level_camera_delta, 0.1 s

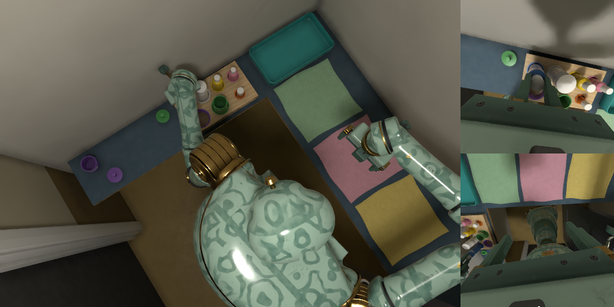R 358 1060 174, 0 100 0, 68 0 -73, 110. L -157 1313 416, -11 98 17, 84 0 53, 25. Base. Camera 1472, 1 99 16, 100 -1 0

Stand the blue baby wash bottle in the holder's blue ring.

R500500500 L500504500500500500475
